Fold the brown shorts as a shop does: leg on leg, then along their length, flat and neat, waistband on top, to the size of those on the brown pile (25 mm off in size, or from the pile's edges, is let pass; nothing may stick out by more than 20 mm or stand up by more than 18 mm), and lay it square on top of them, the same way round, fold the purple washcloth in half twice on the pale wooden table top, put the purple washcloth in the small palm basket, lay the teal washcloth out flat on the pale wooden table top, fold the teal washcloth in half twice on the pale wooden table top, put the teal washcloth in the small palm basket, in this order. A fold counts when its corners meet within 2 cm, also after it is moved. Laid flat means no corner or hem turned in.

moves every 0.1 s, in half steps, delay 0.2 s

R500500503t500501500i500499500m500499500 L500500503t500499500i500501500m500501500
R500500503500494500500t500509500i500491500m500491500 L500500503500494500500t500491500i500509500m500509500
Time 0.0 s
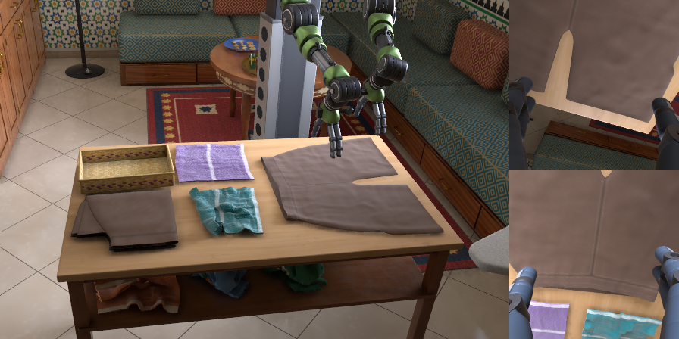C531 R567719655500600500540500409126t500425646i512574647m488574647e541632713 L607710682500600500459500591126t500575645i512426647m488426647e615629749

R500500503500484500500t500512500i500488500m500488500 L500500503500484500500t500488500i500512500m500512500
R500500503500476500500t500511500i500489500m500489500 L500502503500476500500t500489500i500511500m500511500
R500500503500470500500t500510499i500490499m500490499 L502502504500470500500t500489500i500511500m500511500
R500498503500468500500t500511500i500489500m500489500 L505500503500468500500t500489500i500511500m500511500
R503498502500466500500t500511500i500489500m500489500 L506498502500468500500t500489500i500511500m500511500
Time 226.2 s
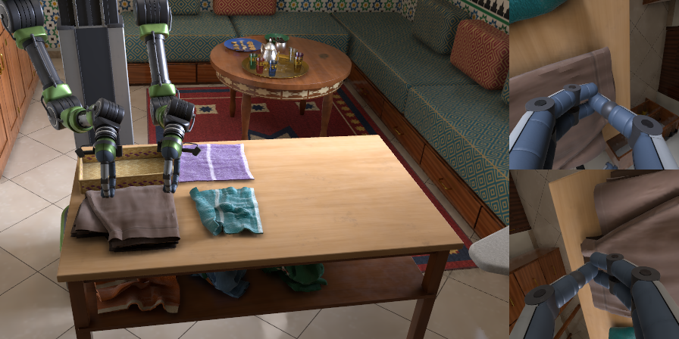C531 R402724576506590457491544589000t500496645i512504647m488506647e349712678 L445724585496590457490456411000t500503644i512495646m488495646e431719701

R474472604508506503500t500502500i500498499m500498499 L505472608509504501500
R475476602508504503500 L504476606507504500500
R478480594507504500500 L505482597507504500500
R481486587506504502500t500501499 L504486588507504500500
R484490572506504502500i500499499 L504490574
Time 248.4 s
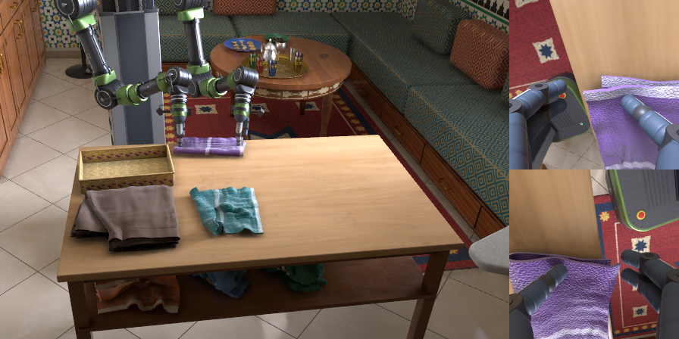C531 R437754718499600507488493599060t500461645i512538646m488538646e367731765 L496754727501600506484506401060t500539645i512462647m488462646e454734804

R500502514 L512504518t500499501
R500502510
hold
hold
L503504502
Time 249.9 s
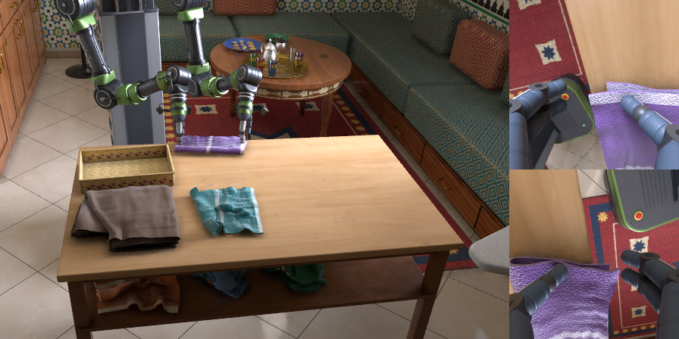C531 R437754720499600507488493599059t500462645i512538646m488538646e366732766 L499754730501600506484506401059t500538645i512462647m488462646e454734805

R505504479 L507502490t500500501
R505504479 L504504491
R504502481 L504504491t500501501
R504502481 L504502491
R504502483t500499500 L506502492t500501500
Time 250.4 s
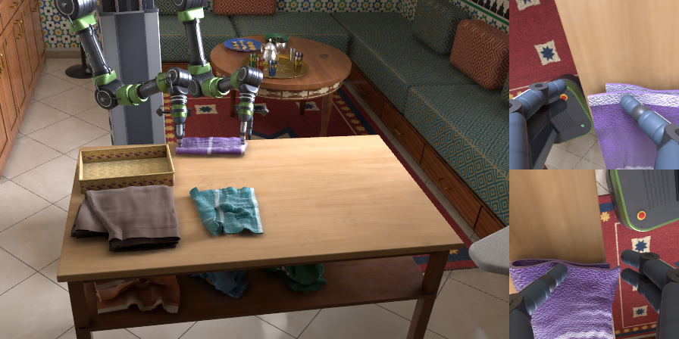C531 R437754716499600507488493599059t500461645i512538646m488538646e368731764 L500754728501600506484506401059t500538646i512462647m488462646e455734803

R505502486 L505502493
R504502488 L503504495
Rt500499500 Lt500501500
L503502500
hold
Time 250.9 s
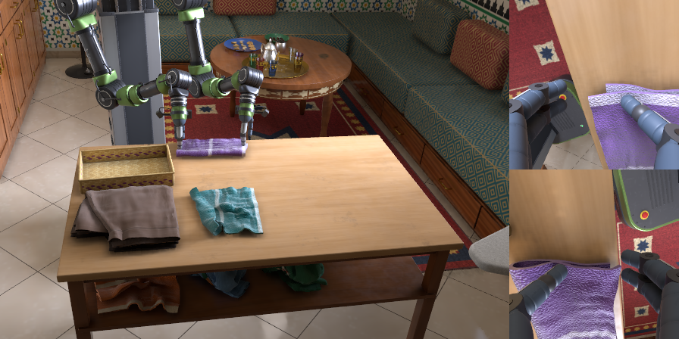C531 R438754712499600507488493599059t500461645i512538646m488538646e369731762 L500754726501600506484506401059t500539646i512462647m488462646e456734802

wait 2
R498502499t500499501 L500504500t500501499
R497502498 L498504499
R493502495 L494504498
R492504497t500499500 L492502497
R492504497 L492502497
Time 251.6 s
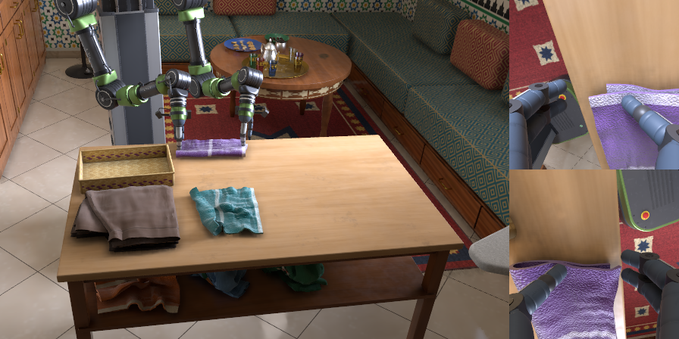C531 R437754711499600507488493599060t500460646i512538646m488538646e369731762 L500754725501600506484506401060t500540645i512462647m488462646e456734802

R494502498 L494502498
Lt500500501
L500500500t500499501
R500492503t500500499 L500492503
R501482506 L499482504
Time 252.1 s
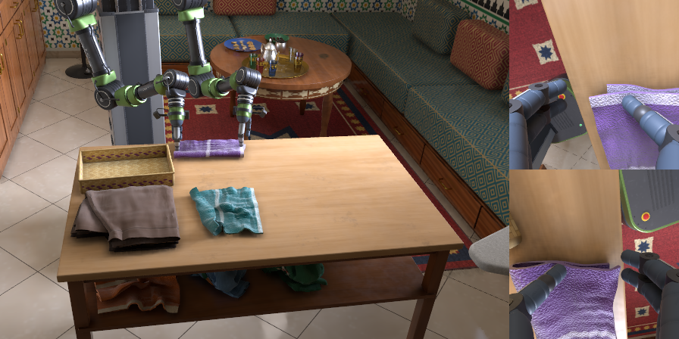C531 R436754710499600507488493599061t500460646i512538646m488538646e368731762 L498754724501600506484507401061t500540645i512462647m488462646e456734802

R508484510491500499500 L497484505493496500500
R515492513484500499500t500501500 L494494505484492501500
R521502519475500497500 L489504505476488500500
R524504522471500497500 L488506504470484501500
R526506523468500497500 L485506504467482501500
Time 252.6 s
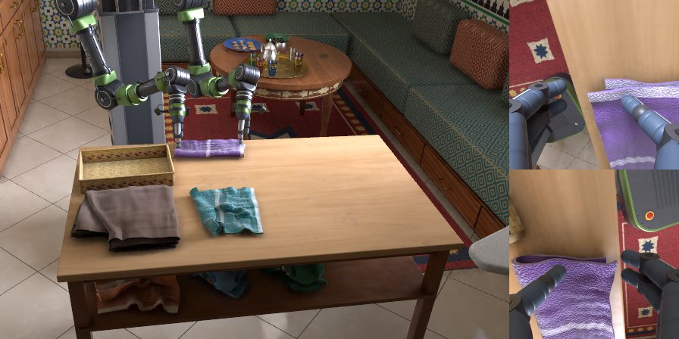C531 R437751711500600501488499599060t500460645i512538646m488538646e368731763 L497751725501600501487501401060t500539646i512462647m488462646e455734803

R527506521466500496500 L483506503466482503500
R527508521466500496500 L483506503467484501500
R527508521469500495500 L486506502467484501500
R525506520471500497500 L488506504470484501500
R522506518475500497500 L489508505474486502500
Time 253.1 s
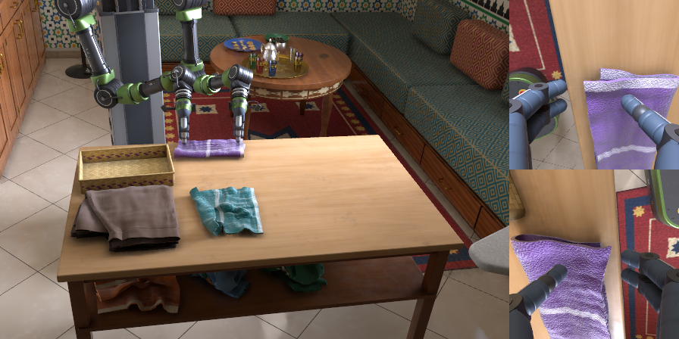C531 R442752715503597475488525596060t500461645i512538646m488538646e365732769 L493752724501597476500476403060t500539646i512462647m488462646e445736815

L495506504
R507504505
R504504498 L502504497
R505504493 L505504493500498500500
R505502489 L504504491
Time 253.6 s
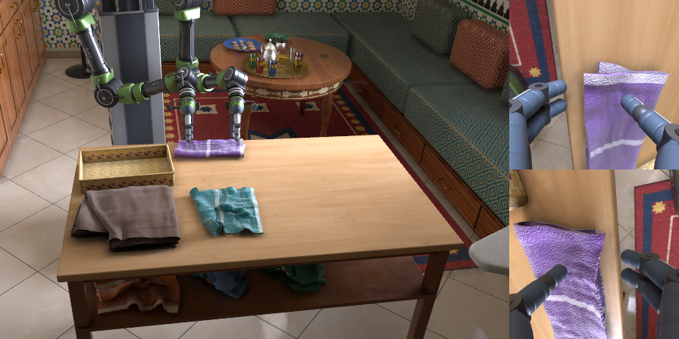C531 R445752718504593463489537592060t500461645i512538646m488538646e364733772 L491752724503593463508462408060t500539646i512462647m488462646e437736824

R505502489 L505504489500498500500
R505502486500498500500 L506504487500498500500
R506502485 L508502486500496500500
R505502482 L506502485
R508502481498498499500 L507502483500496500500
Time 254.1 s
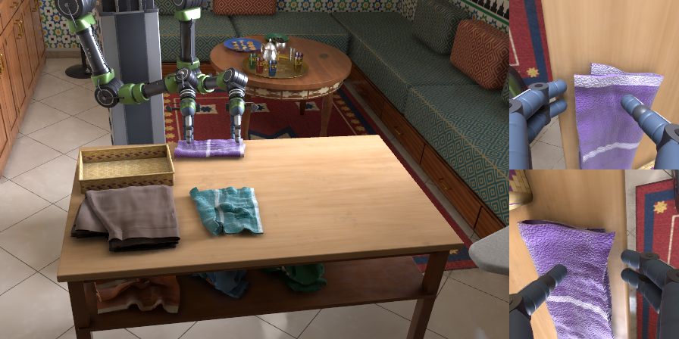C531 R446752715505593463488537592060t500461645i512538646m488538646e365733771 L492752721504593463509462408060t500539646i512462647m488462646e439736822

R508502481 L507504483
R505502482500498500500 L507502483500496500500
R505502482 L507502483
R507502483500498500500 L507502483
R506502485 L506504485500498500500
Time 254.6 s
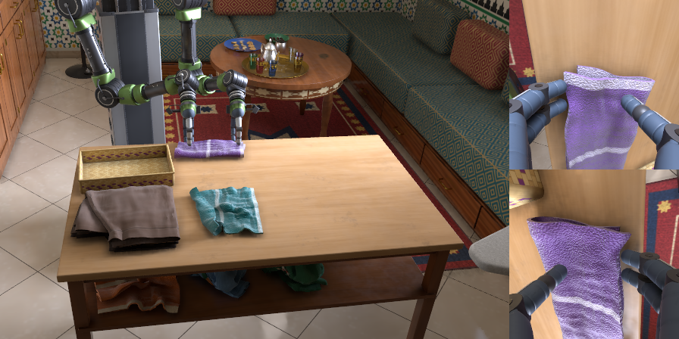C531 R447752710505593463487537592060t500461645i512538646m488538646e366732770 L493752717505593463512462408060t500539646i512462647m488462646e441736820

R505504486 L506504487
R504502488 L505502489500496500500
R504502491499498502500 L506502492
hold
L503504500
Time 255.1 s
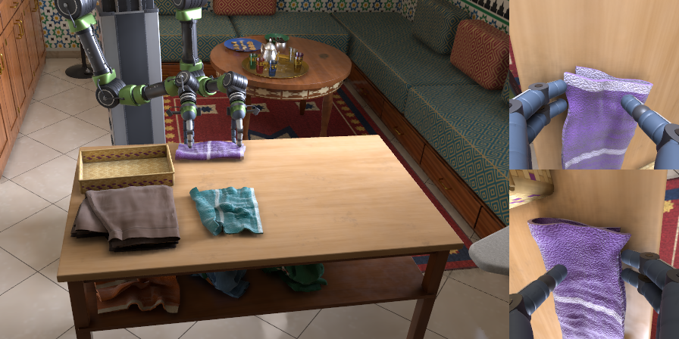C531 R448752707506593463487537592060t500461645i512538646m488538646e367732769 L494752713506593463514462408060t500539646i512462647m488462646e443736817

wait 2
R502502501503500500500t500496500i500504500m500504500 L502502501502500501500t500504500i500496500m500496500
R501502498507502500500t500491500i500509500m500509500 L503502500506500502500t500513500i500488500m500487500
R499502494512502501500i500509500m500509500 L505502496510502502500t500513500i500487500m500487500
R499502492513502502500 L505504493513502502500
R500504490513500502500 L504506491516502501500
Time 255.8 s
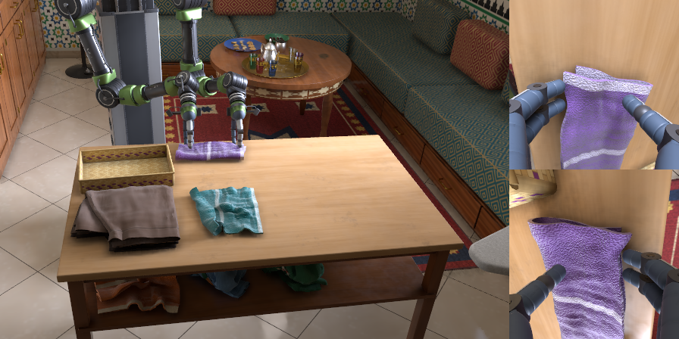C531 R448752706505593464486536592066t500458645i512541647m488541647e367732768 L494752712506593464515464408067t500543646i512459647m488458647e444736816

R500506490515500503500 L503508492518502503500i500497500
R497508490518502503500 L504508491519502504500i500497500
R497508493519502504500 L504508491519502504500
R496508495519502504500 L502508490519502504500
R495508497518502503500 L503508492518502503500i500500499
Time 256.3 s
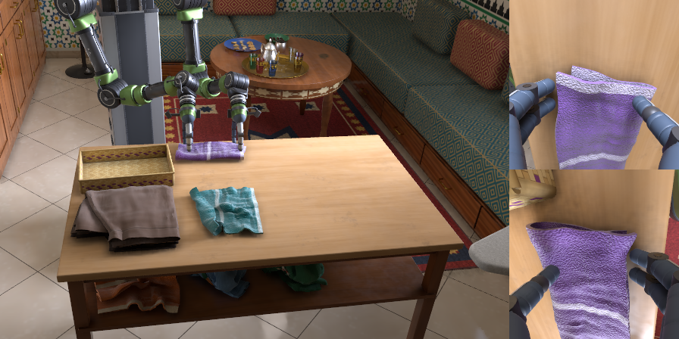C531 R447753704504596474486526595077t500452645i512547646m488547647e370731765 L494753710504597475514474404086t500552646i512449647m488449646e449735809

R497508498516502501500 L502508494518502503500i500501500
R497506498513502502500 L502506497514502500500
R501506498509500501500 L502504497509502501500
R502506497504498501500 L501504498504502501500
R503504495 L502504497
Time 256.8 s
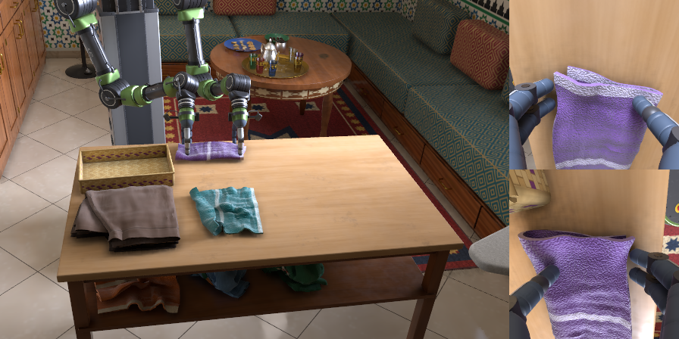C531 R446754703501599489487511599078t500452645i512547646m488547647e373729762 L494754708501599490513490401087t500552646i512448647m488449646e453734801

L502504497
R503502495 L503502495
R503502495 L503502492
R503502492 L504502491
R505502493 L504502491
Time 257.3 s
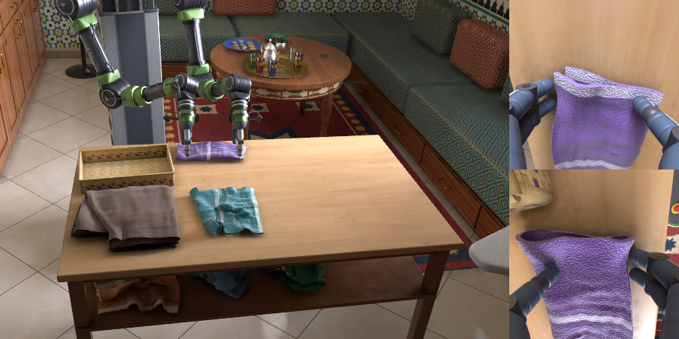C531 R446755702501600491486509599078t500452645i512547646m488547647e373729761 L494755707501600492512492401086t500552646i512448647m488449646e454734800

R505502493 L503502492
R503502495 L503502495
hold
L503502500
hold
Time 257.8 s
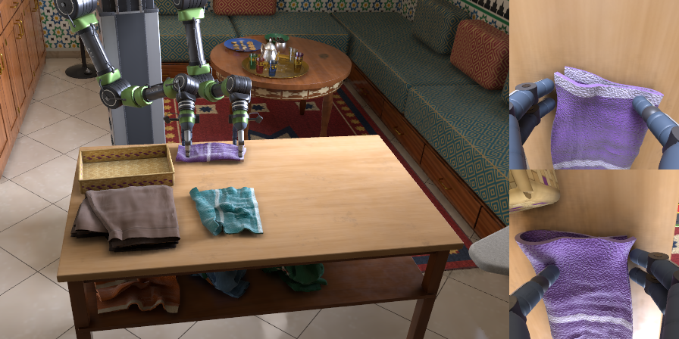C531 R446755700501600491486509599078t500452645i512547646m488547647e374728760 L495755705501600492512492401086t500552646i512448647m488449646e455733798

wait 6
R503498500509500501500 L503498500507500500500
R503496500516502501500 L501496498515500503500
R504494498520502502500 L501494498520498502500
R503498500522502503500 L503496500520498502500
R507498500 L506498502
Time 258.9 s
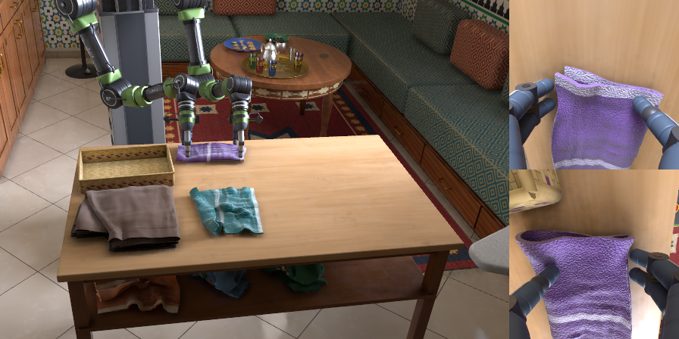C531 R446754700501600495487505599078t500452645i512547646m488547647e375728759 L495754705500600495512495401086t500552646i512448647m488449646e456732796

R509500501 L510498502506500502500
R515500503502500501500 L515502506
R520500502 L520502507
R525502503 L524502504
R528504502 L527502504
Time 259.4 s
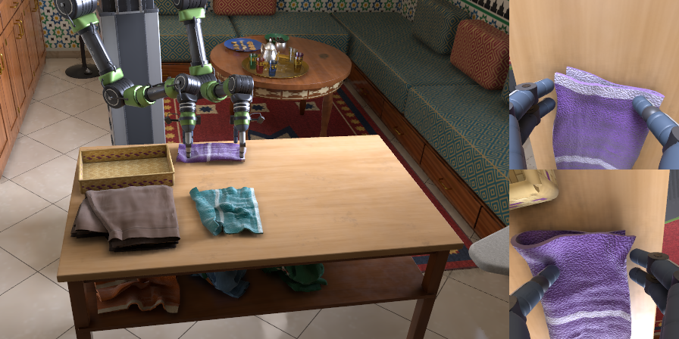C531 R447753700499600505487495599078t500452645i512547646m488547647e378726756 L496753705499600505513505401086t500552646i512448647m488449646e459731791

R530502502 L528502505
R532502503 L531502507
R532502503 L533502509
R535502502 L531502507
R532502503 L530502506
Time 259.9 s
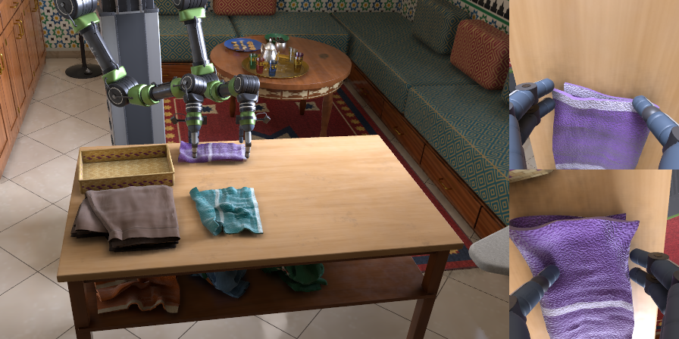C531 R453753700499600505487495599078t500452645i512547646m488547647e383723755 L502753706499600505513505401086t500552646i512448647m488449646e461730790

R530502502 L530502506
R526502501 L527502504
R523502502 L524502504
R520502502 L519502504
R516502501 L514502505
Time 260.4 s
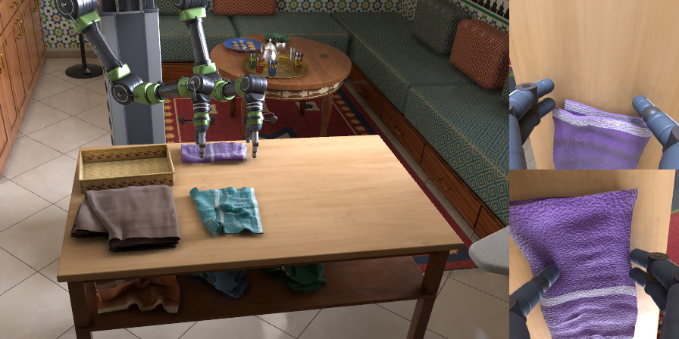C531 R460753700499600505487495599078t500452645i512547646m488547647e388720753 L508753707499600505513505401086t500552646i512448647m488449646e464729789

L508502503
R506502502
hold
hold
hold
R502488501498504499500 L502494504500506500500t500493500i500508500m500509500
